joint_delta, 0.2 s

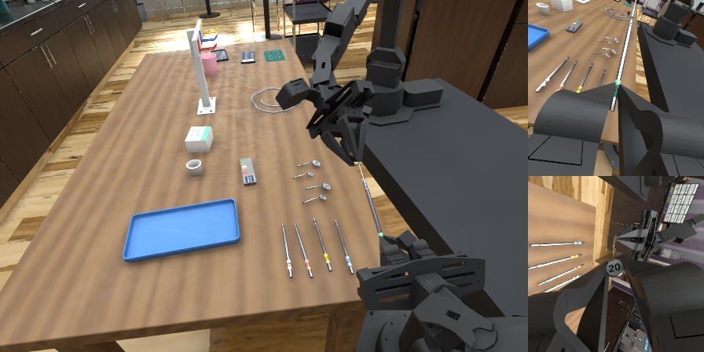R joints 40 7 115 80 41 -38, 334 -67 992, 3 87 -49, -36 47 81, 17. L joints 38 18 118 95 48 52, 330 67 925, -5 -90 -44, -100 5 2, 5. Camera 537 320 1315, -10 -76 -64, -98 19 -7

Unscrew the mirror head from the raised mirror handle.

R505495497491495263495 L500500500500500502496
